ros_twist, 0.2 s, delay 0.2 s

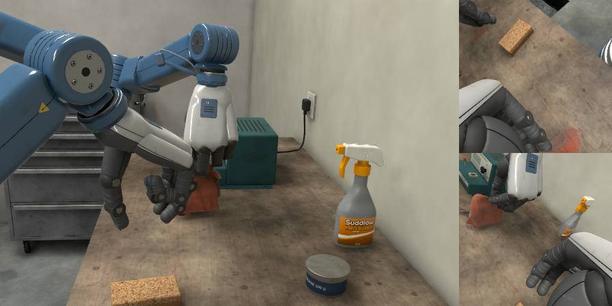R 650 -197 160, -10 10 -99, 81 59 -2, 50, tips 22 30 176, 34 102 178, 9 102 178, -14 57 93, -30 55 85. L 723 110 130, -3 48 -88, 1 88 48, 0, tips 21 -48 176, 34 -68 177, 9 -69 177, -15 -61 79, -31 -59 72. Camera 762 -856 469, 3 95 -30, 100 -2 4

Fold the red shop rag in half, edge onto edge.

right_twist: {linear: {x: -0.001, y: 0.001, z: 0.001}, angular: {x: 0.00, y: 0.00, z: 0.00}}
right_gripper: {position: 0.050}
right_thumb: {thumb_x: 0.000, thumb_y: 0.000, thumb_z: 0.000}
right_index: {index_x: 0.000, index_y: 0.000, index_z: 0.000}
right_middle: {middle_x: 0.000, middle_y: 0.000, middle_z: 0.000}
right_ring: {ring_x: 0.000, ring_y: 0.000, ring_z: 0.000}
right_little: {little_x: 0.000, little_y: 0.000, little_z: 0.000}
left_twist: {linear: {x: -0.003, y: -0.119, z: -0.089}, angular: {x: 0.12, y: 0.01, z: 0.01}}
left_gripper: {position: 0.000}
left_thumb: {thumb_x: 0.000, thumb_y: 0.000, thumb_z: 0.000}
left_index: {index_x: 0.000, index_y: 0.000, index_z: 0.000}
left_middle: {middle_x: 0.000, middle_y: 0.000, middle_z: 0.000}
left_ring: {ring_x: 0.000, ring_y: 0.000, ring_z: 0.000}
left_little: {little_x: 0.000, little_y: 0.000, little_z: 0.000}
